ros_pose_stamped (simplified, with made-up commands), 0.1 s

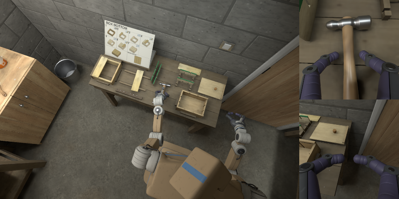R 520 -215 205, 81 12 -58, 14 -99 0, 15, tips 0 -16 130, 0 16 131. L 566 324 20, 63 2 -78, 6 -100 2, 40, tips 0 29 146, 0 -28 147. Base. Camera 49 241 1385, 29 12 -95, 34 -94 -1
right_pose: {position: {x: 0.5204, y: -0.2147, z: 0.2049}, orientation: {x: -0.886, y: -0.063, z: -0.459, w: 0.034}}
right_gripper: {position: 0.0151}
right_thumb: {thumb_x: 0.0000, thumb_y: -0.0160, thumb_z: 0.1301}
right_index: {index_x: 0.0000, index_y: 0.0157, index_z: 0.1308}
left_pose: {position: {x: 0.5661, y: 0.3237, z: 0.0203}, orientation: {x: -0.942, y: -0.032, z: -0.335, w: 0.002}}
left_gripper: {position: 0.0402}
left_thumb: {thumb_x: 0.0000, thumb_y: 0.0286, thumb_z: 0.1461}
left_index: {index_x: 0.0000, index_y: -0.0282, index_z: 0.1466}
base: {forward: 0.0000, left: 0.0000, turn_left: 0.000}

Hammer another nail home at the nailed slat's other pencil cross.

right_thumb: {thumb_x: 0.0000, thumb_y: -0.0164, thumb_z: 0.1300}
right_index: {index_x: 0.0000, index_y: 0.0162, index_z: 0.1307}
left_pose: {position: {x: 0.5685, y: 0.3219, z: 0.0221}, orientation: {x: -0.934, y: 0.000, z: -0.357, w: 0.000}}
left_thumb: {thumb_x: 0.0000, thumb_y: 0.0285, thumb_z: 0.1461}
left_index: {index_x: 0.0000, index_y: -0.0284, index_z: 0.1465}
base: {forward: 0.0000, left: -0.0001, turn_left: 0.000}
